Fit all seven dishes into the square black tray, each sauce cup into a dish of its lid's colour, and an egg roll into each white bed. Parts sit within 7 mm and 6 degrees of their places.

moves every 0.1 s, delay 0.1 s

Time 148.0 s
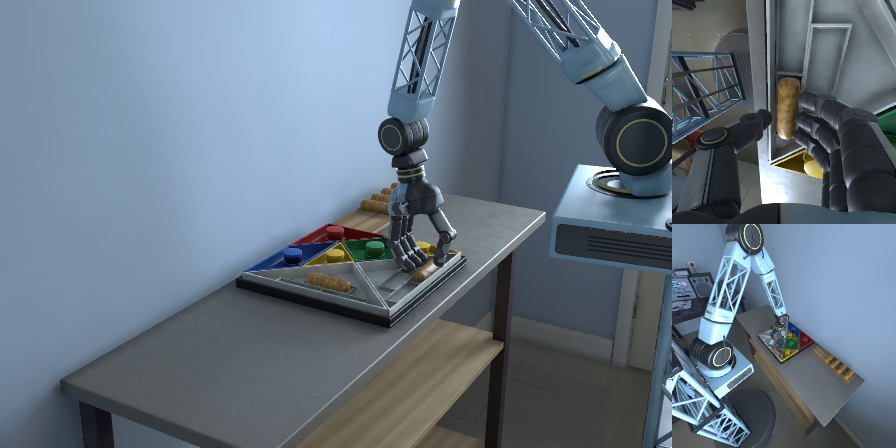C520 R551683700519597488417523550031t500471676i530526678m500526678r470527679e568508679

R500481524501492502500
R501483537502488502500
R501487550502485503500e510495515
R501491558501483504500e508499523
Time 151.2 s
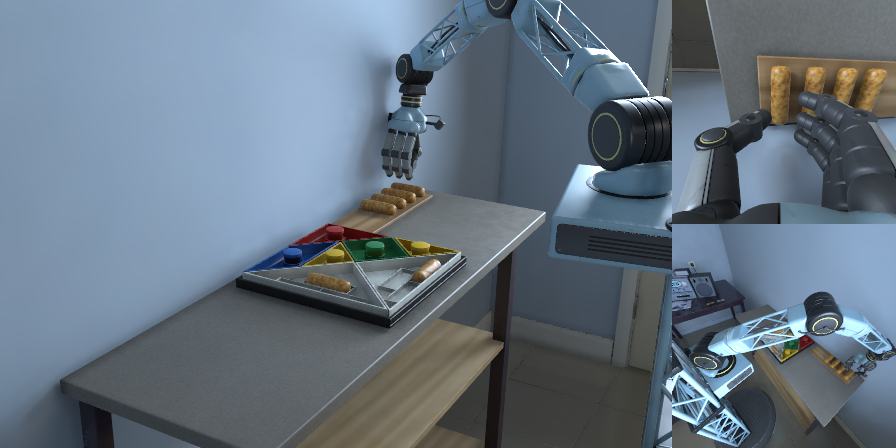C520 R551680848491599485448483416035t500470676i530528678m500528678r470528679e605553771

R500519499
R501521499
R501518500
R501512499
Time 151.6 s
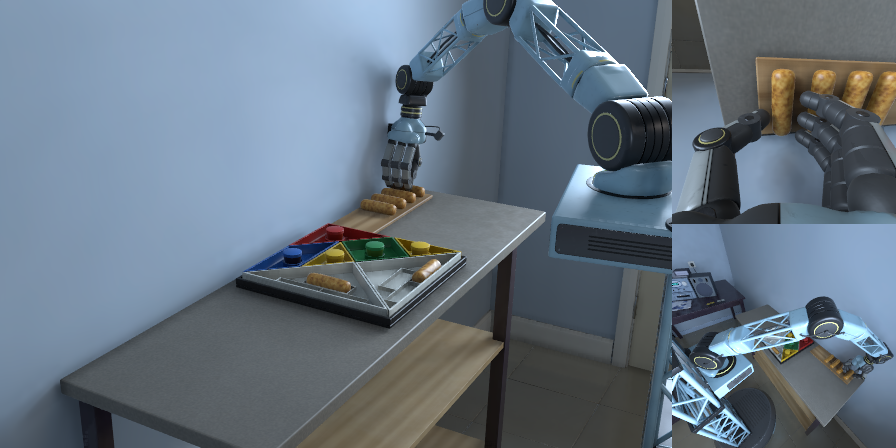C520 R551688848491598485448483416036t500469676i530529679m500529678r470529679e605557773

R500507499
hold
hold
R499503499t500501500i500497500m500498500r500497500
R499504499t500505500i500494499m500494499r500494499
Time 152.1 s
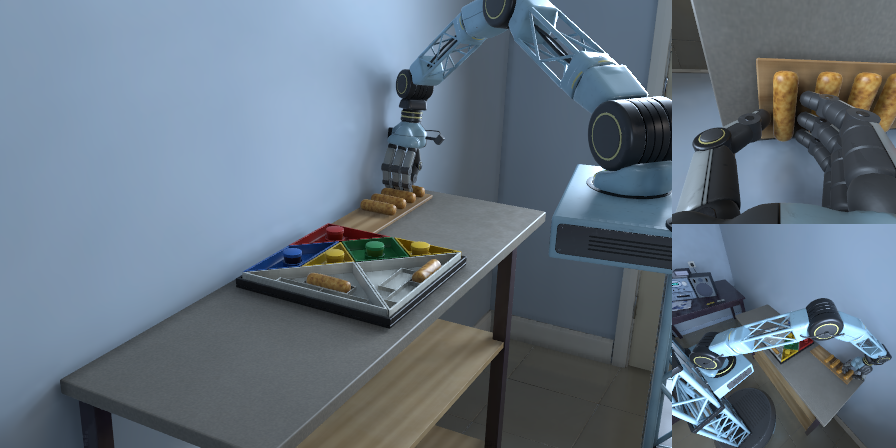C520 R551689848491599486448483416036t500470676i530529679m500529678r470529679e604558773

Rt500508501i500490500m500491500
R499504499t500510500i500494500m500495500r500494500
Rt500499500i500500499m500501500r500499500
Rt500504498i500498498m500498499r500497499
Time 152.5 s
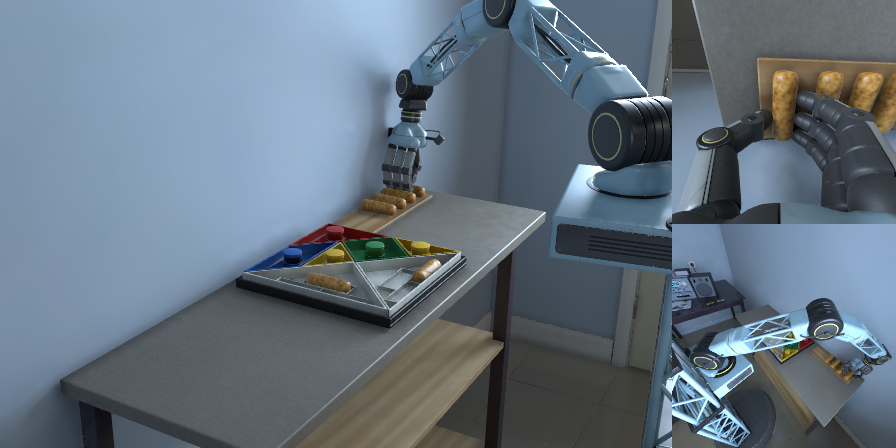C520 R551689848491599486448484416027t500473677i530524679m500524679r470524679e604558773

Rt500509496i500494498m500494498r500495498
Rt500514496i500492498m500492498r500493498
Rt500513496
Rr500493498
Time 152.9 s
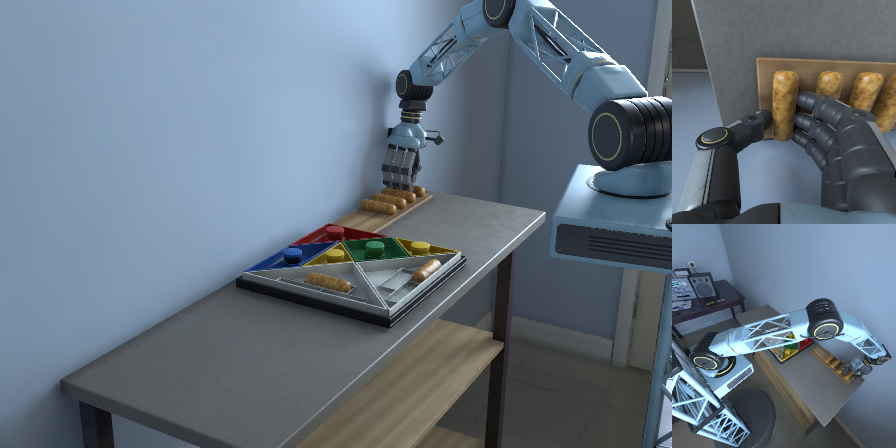C520 R551690848491599486448483416026t500474675i530524678m500524678r470523678e604558774

hold
Rm500493498
R500500499
R499495498
R499485499
R499476498
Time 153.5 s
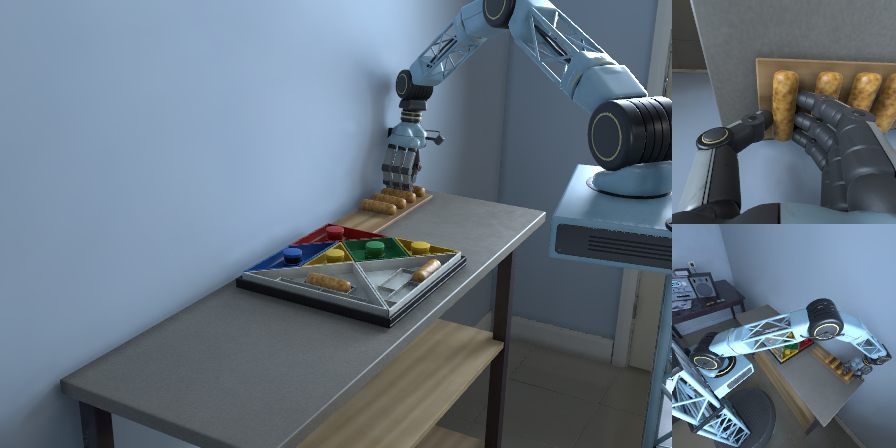C520 R551688847491599485448483416026t500474675i530524678m500524678r470523678e605556773

R497474491
R492476482499499500500
R485482469
R480488458499500501500e491472480
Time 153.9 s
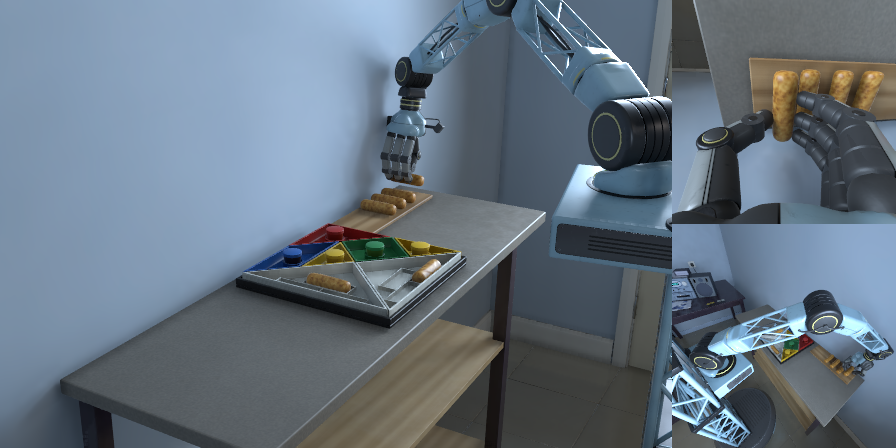C520 R548678842491598485449483416026t500474675i530524678m500524678r470523678e605547768

R477493449
R475495445498500500500
R474496443498500500500
R474497443498500501500
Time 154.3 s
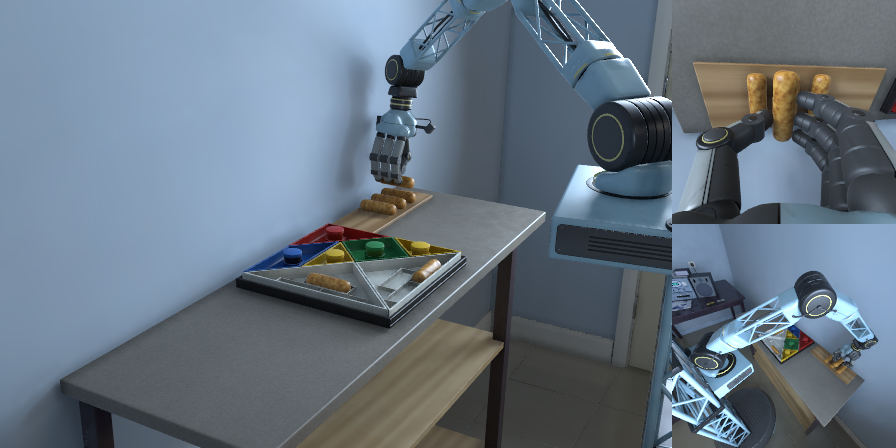C520 R538675820490598484449481416026t500474675i530524678m500524678r470523678e600535758

R474497443
R474498443
R473498443498499500500
R474498443e484486478
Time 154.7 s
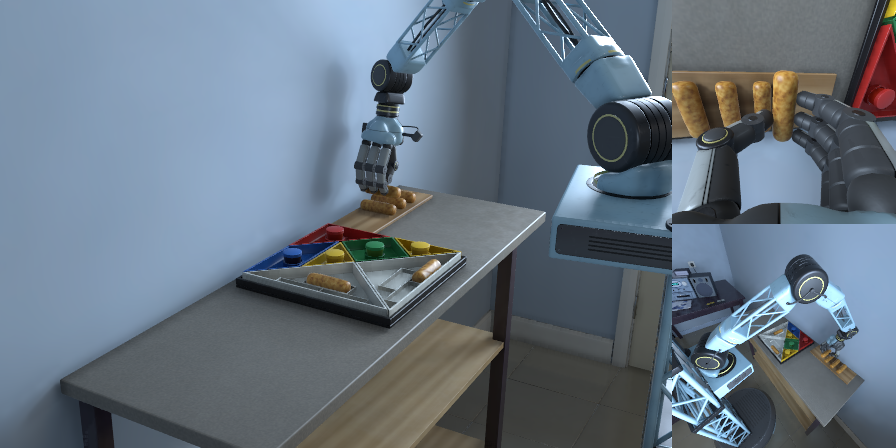C520 R527675795489598483449480417026t500474675i530524678m500524678r470523678e595527748

R474498444498500501500e484487477
R473499443
R474500443498500501500
R474500443
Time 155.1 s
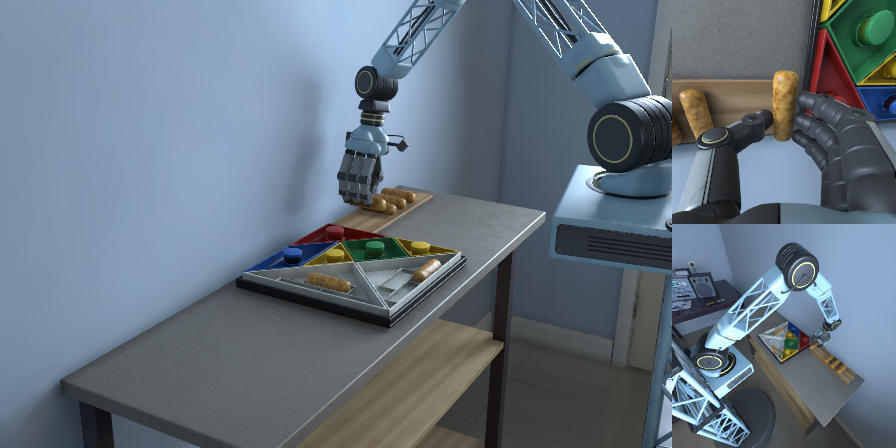C520 R516674770488597481449477417026t500474675i530524678m500524678r470523678e588522738

R474500443
R474500443499500501500
R474501443498499501500
R474501443
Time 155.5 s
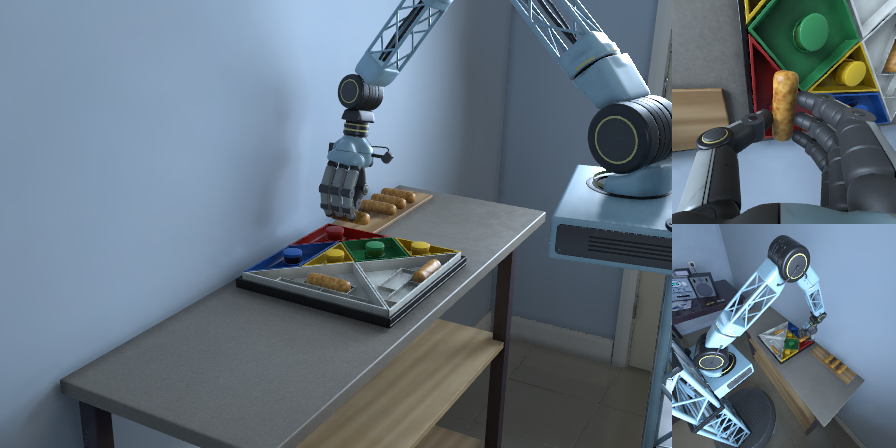C520 R505675746487597479449476417026t500474675i530524678m500524678r470523678e581519729

R474502443499500501500e479497476
R473501443499500501500e479498475
R474502444498500501500e480500476
R475503444e480502476
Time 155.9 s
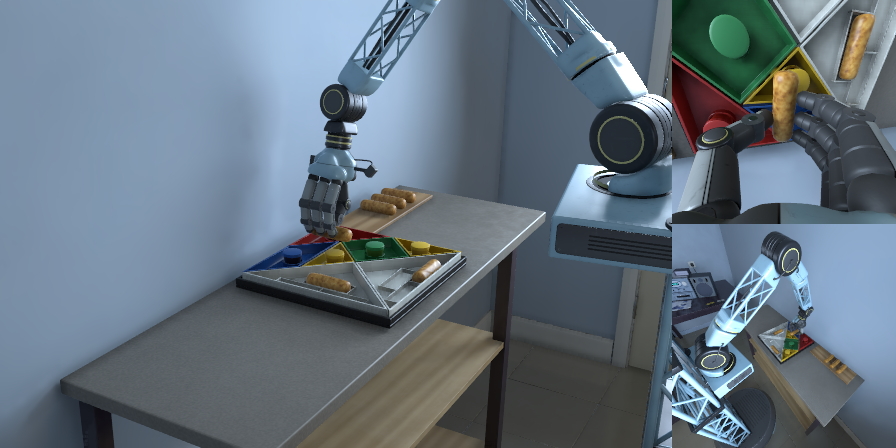C520 R494675721486597478450474417026t500474675i530524678m500524678r470523678e572519718

R474503443499500501500
R474502444499500501500
R477502450499500501500
R481502458
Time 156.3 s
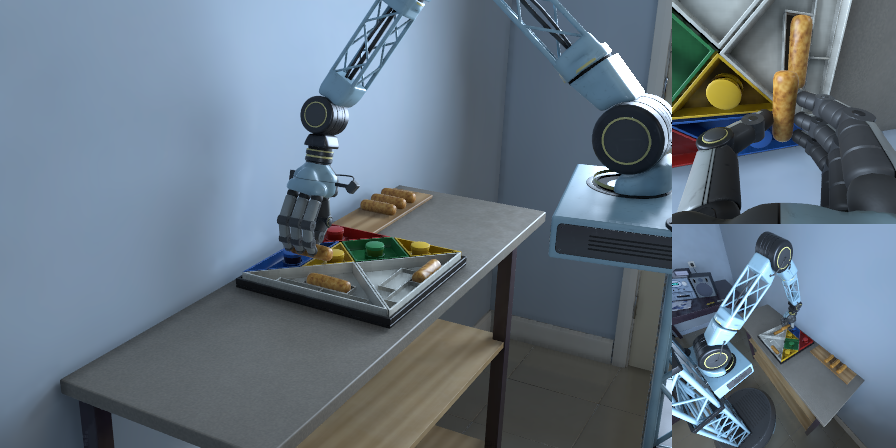C520 R483677697486596476450472418026t500474675i530524678m500524678r470523678e564520707

R487502470499500501500
R492501481
R496500492
hold
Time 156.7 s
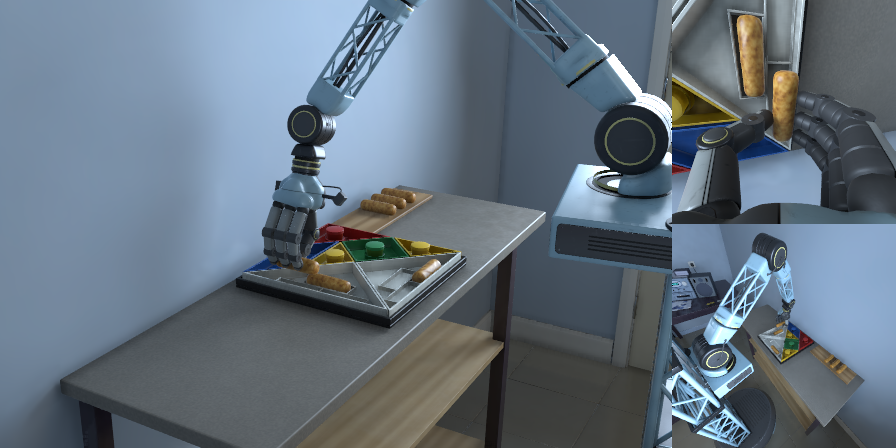C520 R478678685485596475450471418026t500474675i530524678m500524678r470523678e561521703

hold
hold
R501503500
R500506500
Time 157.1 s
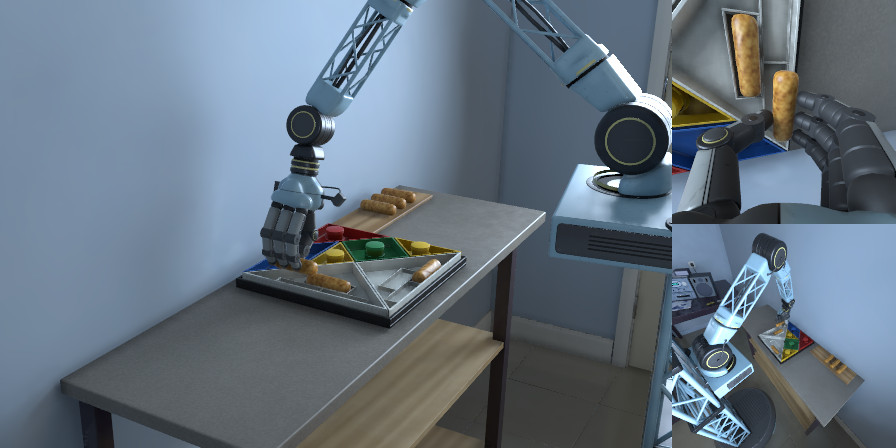C520 R478678685485596475450471418026t500474675i530524678m500524678r470523678e561521703

R500511500
R500513500500499500500
R501514500
R501512501
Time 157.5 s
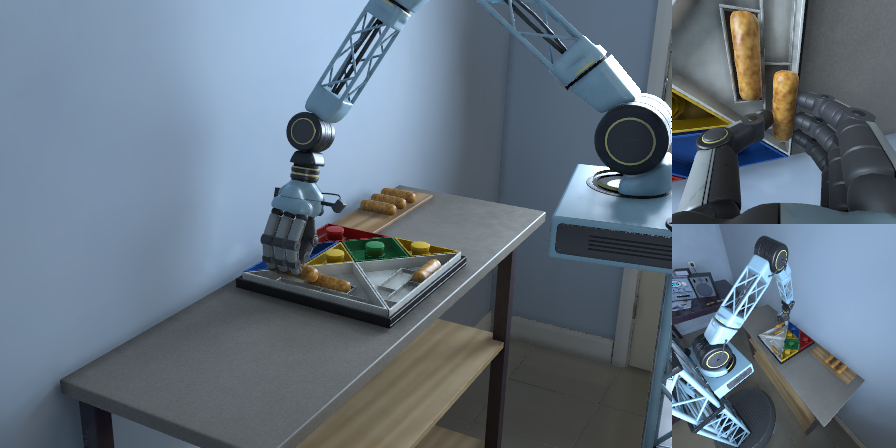C520 R478682685485596475451471418026t500474675i530524678m500524678r470523678e558525705

R501508501
R500505500
hold
hold
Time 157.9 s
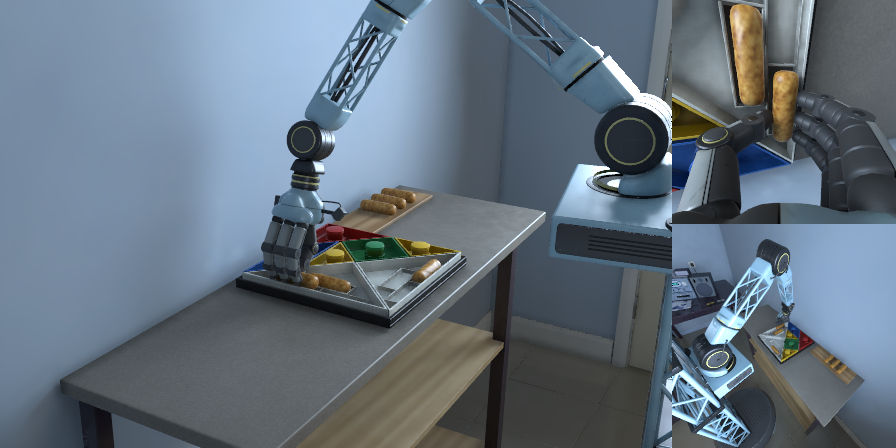C520 R478686685485596475451471418026t500474675i530524678m500524678r470523678e557526705

hold
Rt500509498i500495499m500494498r500495499
Rt500503499i500498499m500498499r500498499
Rt500499500i500501500m500501500r500501500
hold
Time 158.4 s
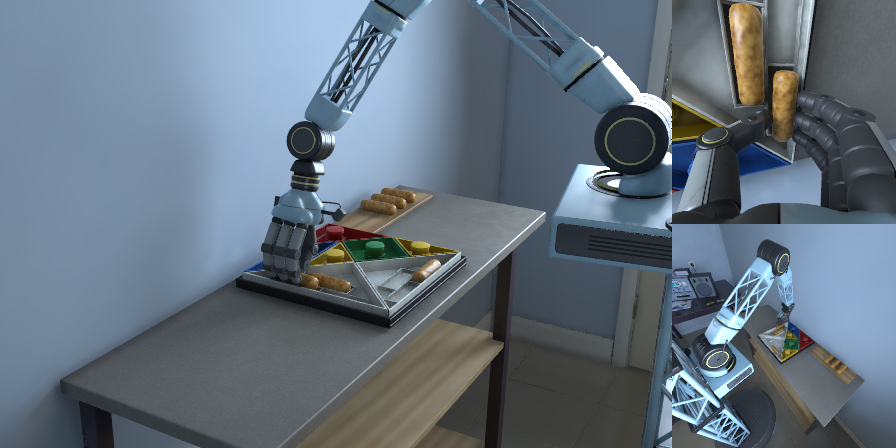C520 R478686685485596475451471418027t500473676i530524678m500524678r470524678e557526705

Rt500499500i500502500m500502500r500501500
R500496500i500502500r500502500
R501492501m500502500r500502500
R503486505t500499500r500502500
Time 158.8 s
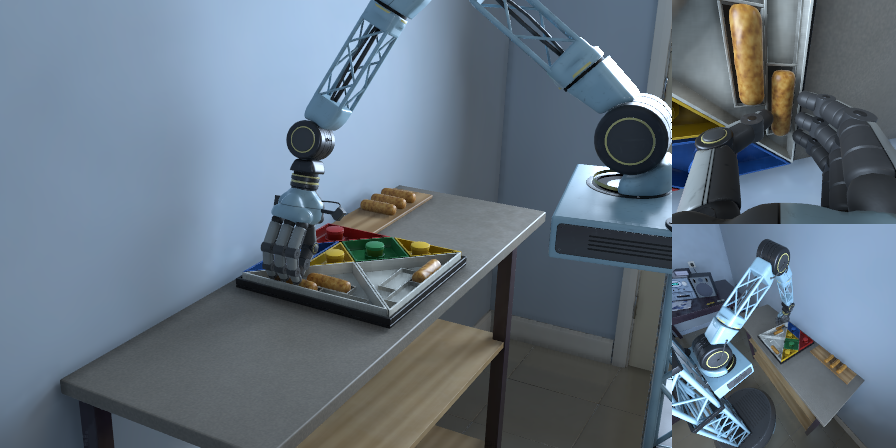C520 R478684685485596475451471418029t500473675i530526678m500526678r470525678e558525705

R505482511
R509481522502500499500t500499500e514486498
R514483533503500498500e514486499
R519486544504500497500
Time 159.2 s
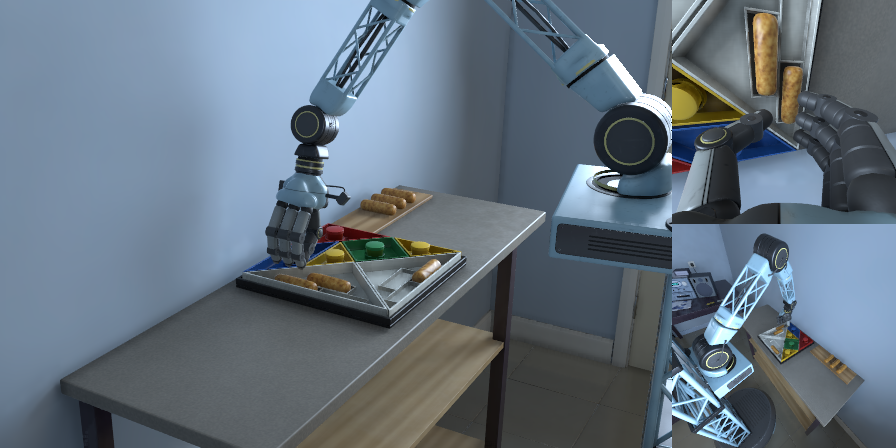C520 R482677694486596477451473417031t500472676i530526678m500526678r470526678e563520705

R523490554504500497500
R524492558504500497500t500499500
R525494558505500496500
R525495557505501496500
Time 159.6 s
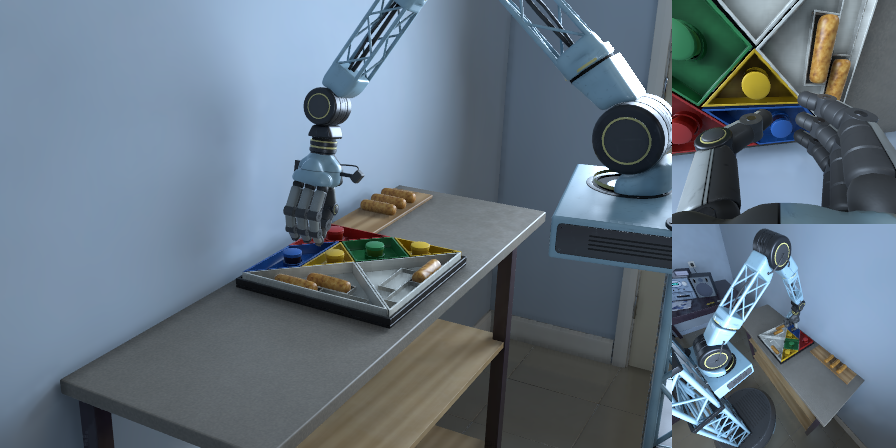C520 R492673718490598483450481416031t500471676i530526678m500526678r470527678e570516711

R525495557505501497500
R525496559505500497500e509499509
R525498558505500496500e506501509
R524501556506500496500
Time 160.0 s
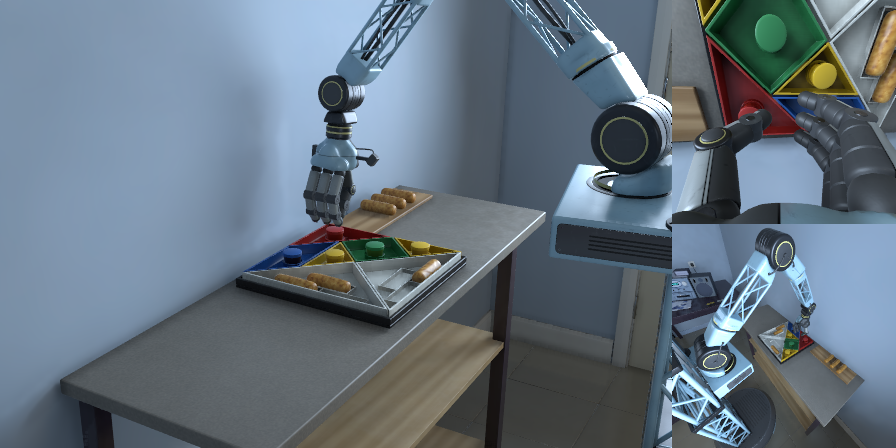C520 R503672743494599490449489415032t500471676i530526678m500526678r470527678e575516717

R525502558506500497500
R525503558505500497500
R525504557505501497500
R524505557506501497500
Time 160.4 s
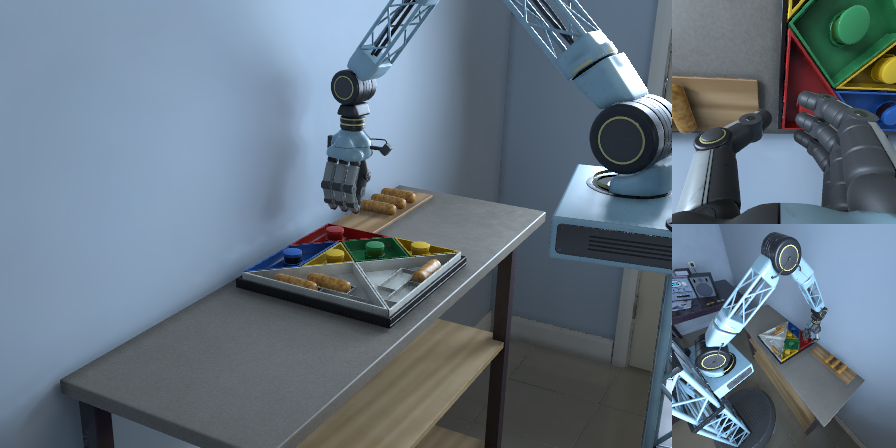C520 R513673768499600497448497415032t500471676i530526678m500526678r470527678e577519724

R525506557505500497500
R525507558505500497500
R524509556505500497500e498515516
R521508550505500497500e497514513
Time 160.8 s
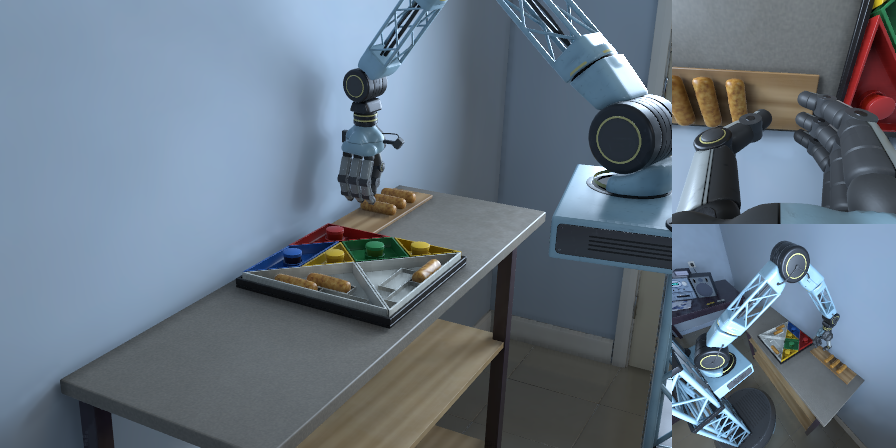C520 R524676794503600504448505415032t500471676i530526678m500526678r470527678e578524733

R518507541505500498500
R513504530504501498500
R508503519
R503501508
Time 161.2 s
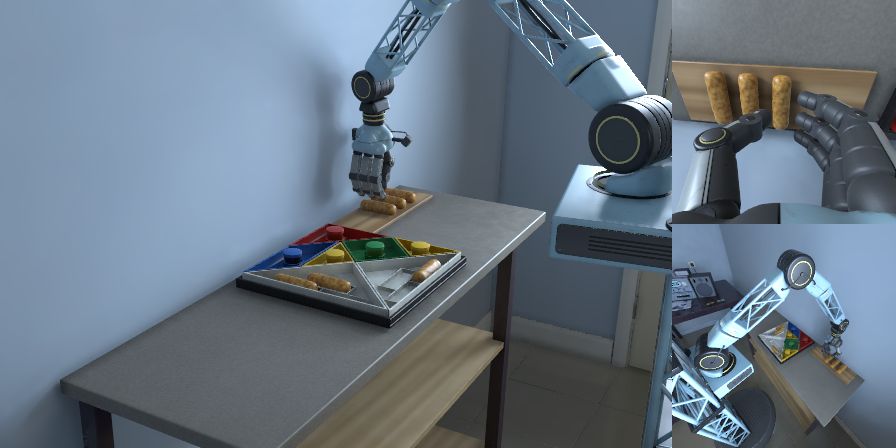C520 R530678807506599508447510416032t500471676i530526678m500526678r470527678e578529738

hold
R500500500501500500500
hold
Rt500498500i500503500m500502500r500502500
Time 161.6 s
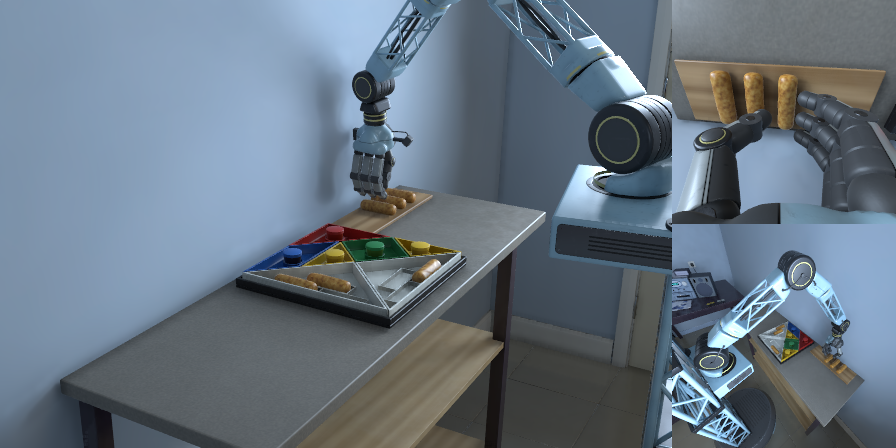C520 R530678808506599509448511416032t500471676i530526678m500526678r470527678e578529738

R500503499m500503500
R500508499r500502500
R500515499
R500520500500499500500
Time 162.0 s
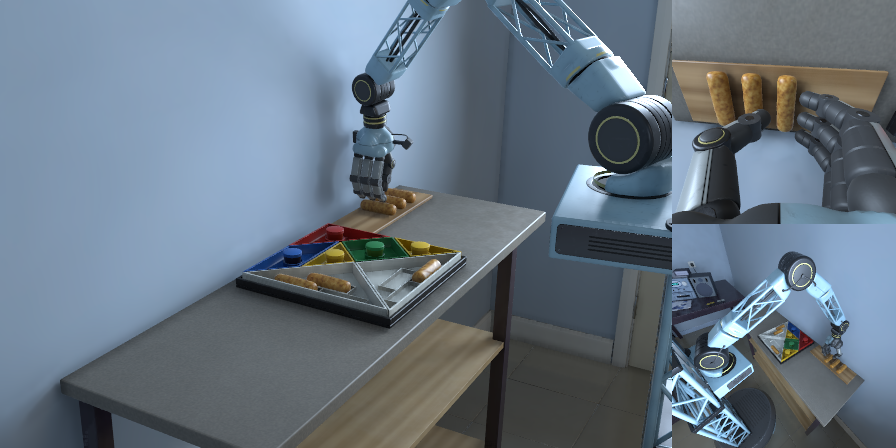C520 R530682808506599509447511416036t500469676i530529678m500529678r470529678e577531739

R501520500
R501517500
R500512499501500500500
R500507499
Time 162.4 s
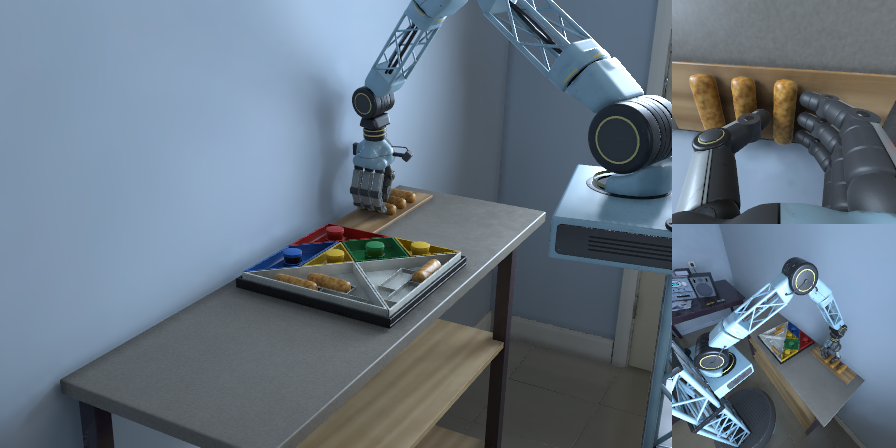C520 R530689808506599510448511415036t500469676i530529678m500529678r470529678e575535741

hold
hold
R500500501
hold
Rt500501500i500498500m500498500r500498500
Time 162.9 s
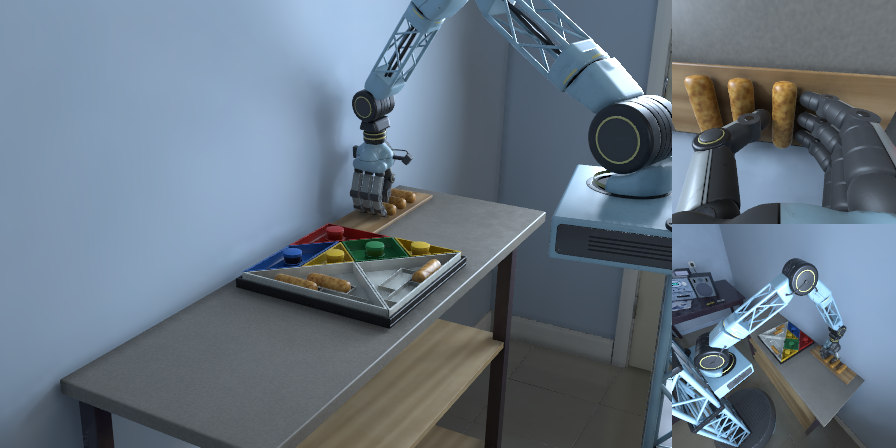C520 R530690808506599510448512415036t500469676i530529678m500529678r470529678e574535741

Rt500505500i500495500m500495500r500495500
Rt500508500i500492500m500491500r500491500
Rt500510500i500490500m500490500r500495500
Rt500499500i500499500m500499500r500500499
Rt500505498i500499499m500499499r500498499
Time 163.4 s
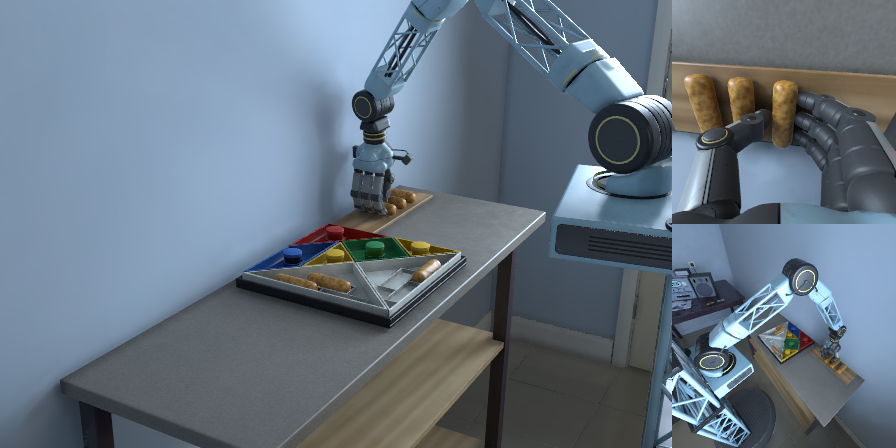C520 R530690808506599510448512415027t500473677i530523679m500523679r470524679e575535741

Rt500510496i500497498m500497498r500495498
Rt500515495i500494498m500494498r500493499
Rr500493498
R500496499i500493498m500493498r500493498
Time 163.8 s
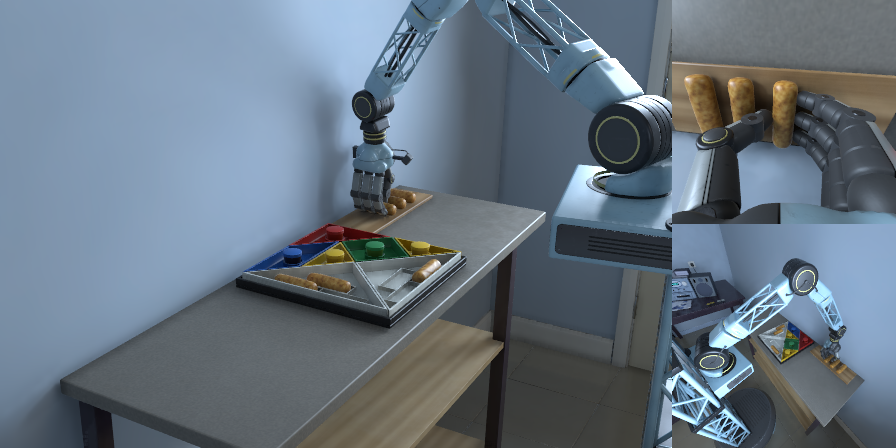C520 R530690808506599510448512415027t500474676i530524678m500524678r470524678e574535741

R500491499r500492498
R500483499
R500477497500501500500
R501475488500504500500
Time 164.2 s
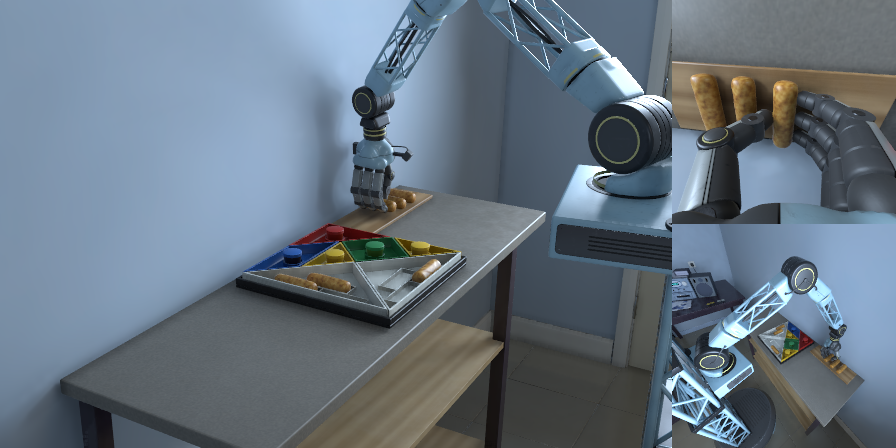C520 R530685808506599510448512415026t500474676i530524678m500524678r470523678e576531739

R501477476500508500500
R501483461501514499500
R501489448501518498500
R501493439501520498500
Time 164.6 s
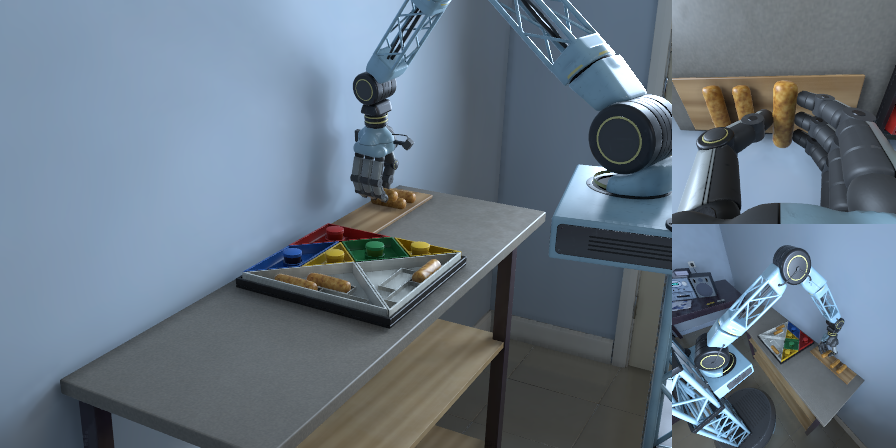C520 R531676795508599510436513424026t500474676i530524678m500524678r470523678e575522726

R502495436501522498500e485482454
R503497435501523498500e485485454
R502498434500522498500e487487455
R502498434500522498500
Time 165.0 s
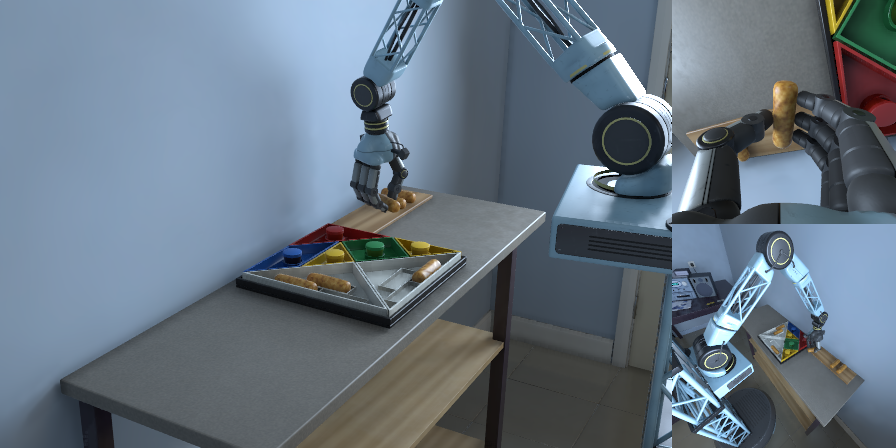C520 R532675768512599509415515449026t500474676i530524678m500524678r470523678e570514706

R503498435500523498500
R502499435500523497500
R502500435499522497500
R502501435499522498500
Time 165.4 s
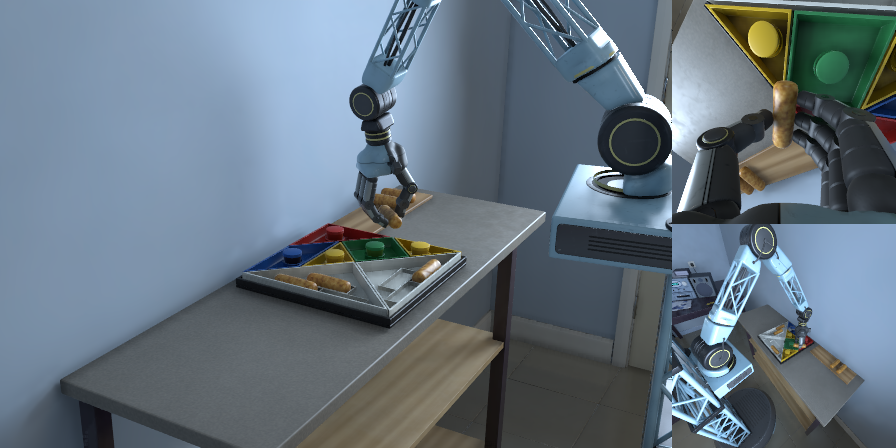C520 R534674739517598504403517481026t500474676i530524678m500524678r470523678e568510689

R502502435500522498500
R502502434499522498500
R502503434499522498500
R503503436499522498500e499497468
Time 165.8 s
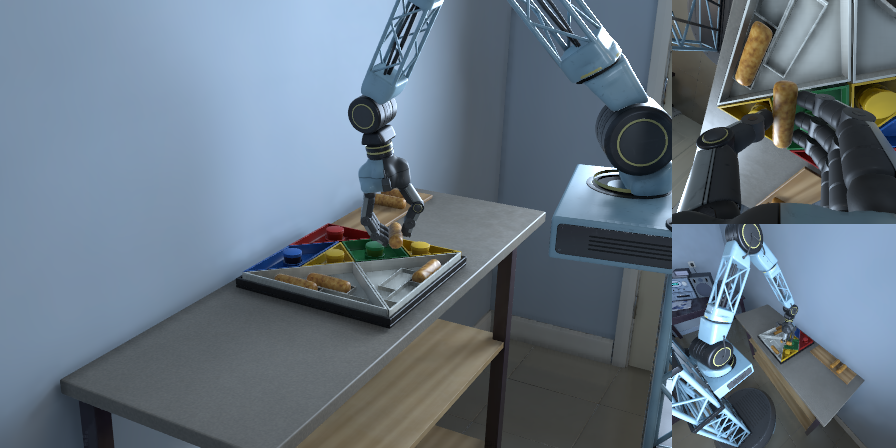C520 R535675711520598498403520513026t500474676i530524678m500524678r470523678e568508674

R503504437499522498500e500498469
R502504442498520499500e501499475
R502503450498517499500e502499480
R501502465499512499500e502499487
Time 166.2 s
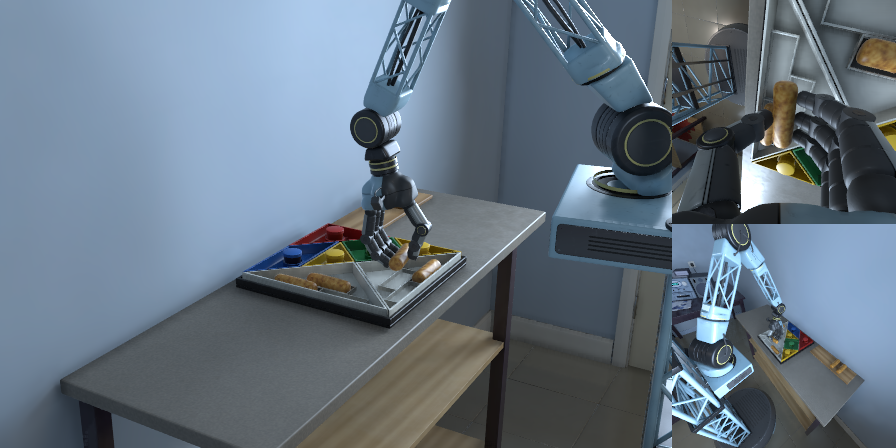C520 R536677685520598491412522542026t500474676i530524678m500524678r470523678e568507661

R501502478499508499500e501500494
R500501490e500500499
Re500499501
hold
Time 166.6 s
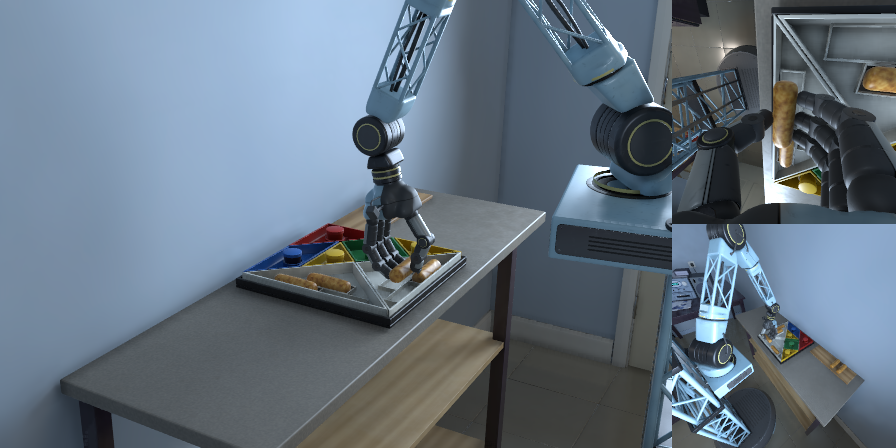C520 R537677676520597489417523550026t500474676i530524678m500524678r470523678e568507659

hold
R500502501
R500506500
R500511500499500500500
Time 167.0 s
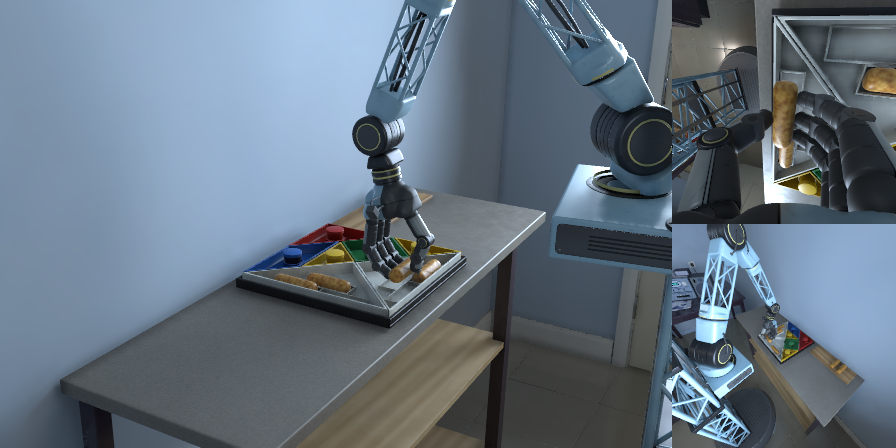C520 R537678676520597488417523550026t500474676i530524678m500524678r470523678e567508660

R500514500
R501514501
R501512500500501501500
R500508500
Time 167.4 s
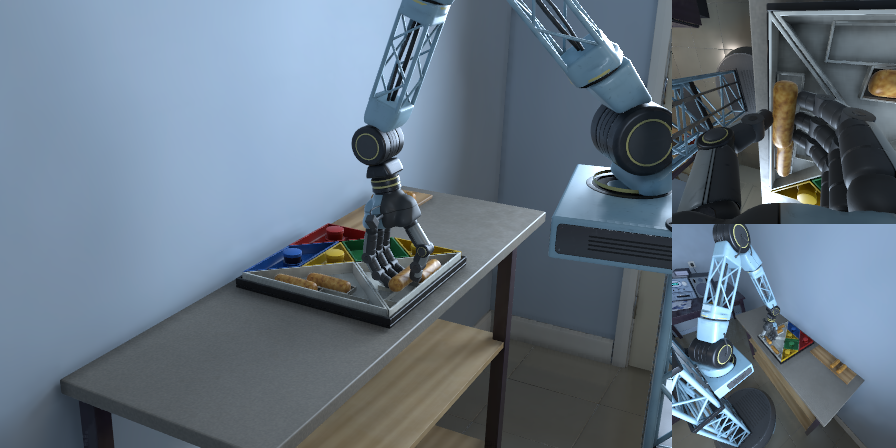C520 R537684676520597487417524550026t500474676i530524678m500524678r470523678e563511662

R500504500
hold
hold
hold
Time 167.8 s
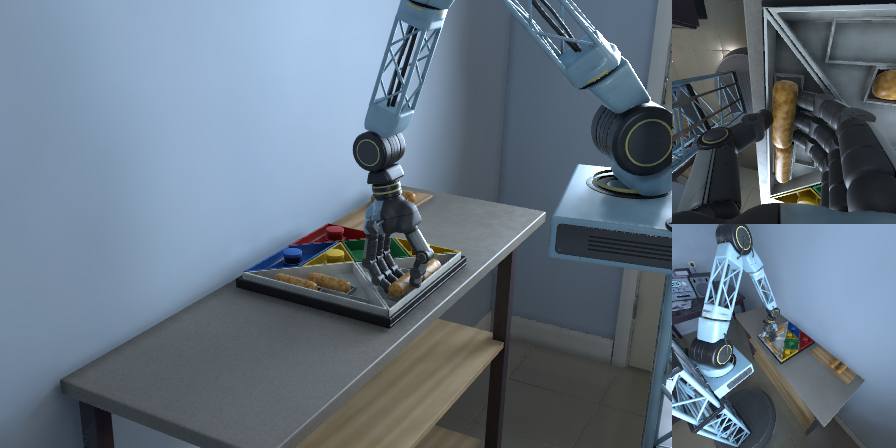C520 R537686676519597487417523551026t500474676i530524678m500524678r470523678e562512662

Rt500507498i500496499m500496499r500496499
Rt500501500i500499500m500499500r500499500
Rt500499500i500501500m500501500r500501500
Rm500501500
Rt500499500i500502500m500501500r500501500
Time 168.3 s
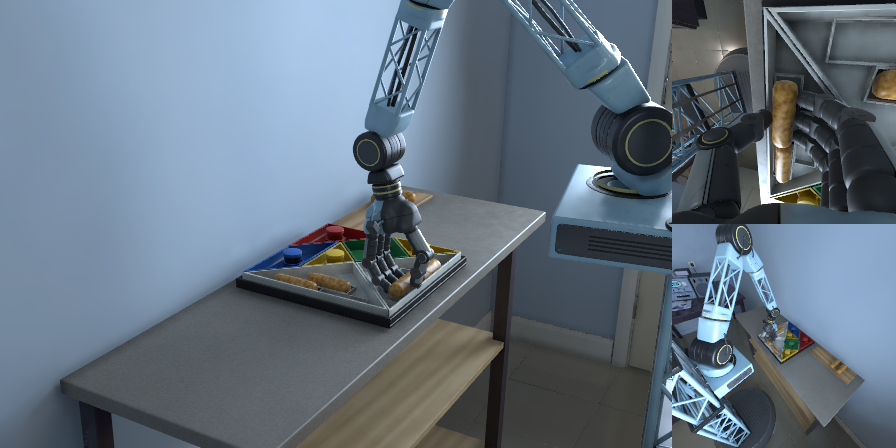C520 R537686676519597487417523551029t500472676i530525678m500525678r470525678e562512662

Rm500501500r500501500
R500498500r500502500
R500495500m500501500
R501490503500499500500
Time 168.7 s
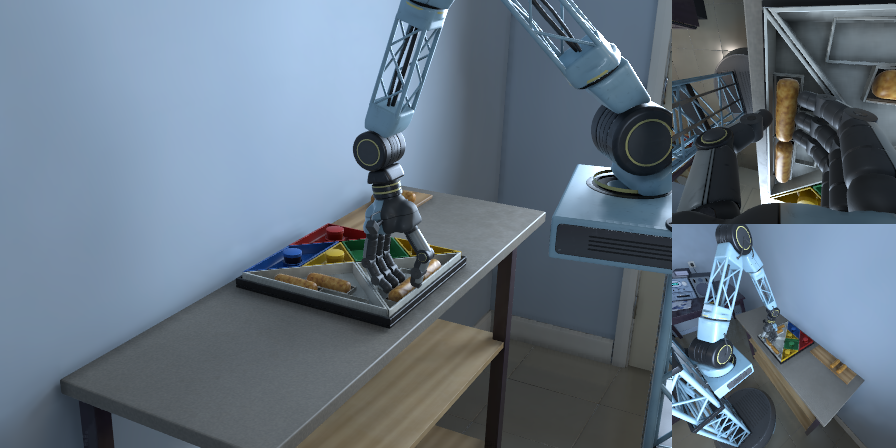C520 R537685676519597487417523551030t500472676i530526678m500526678r470526678e563511662

R501485507500497500500
R500482517500494500500
R500482529500491500500
R500485542500488501500
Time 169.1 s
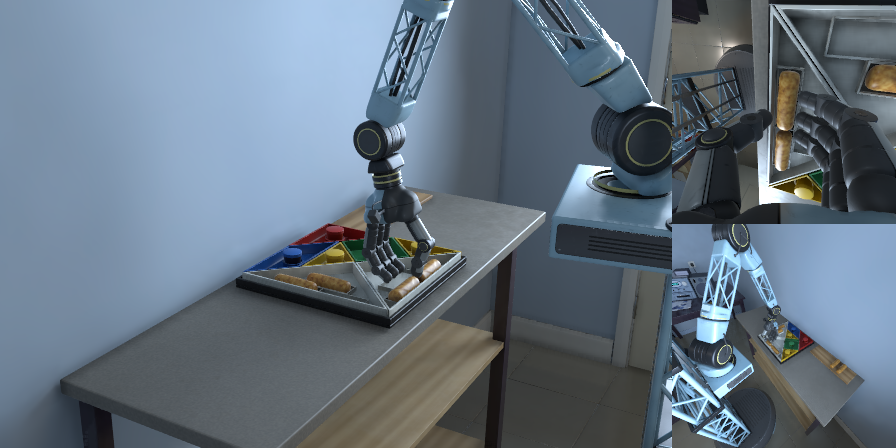C520 R537679681520597489414523545031t500472676i530526678m500526678r470526678e568507664

R501489553501484501500
R501492559501481501500e501500521
R501493561501480501500
R502494562501481501500
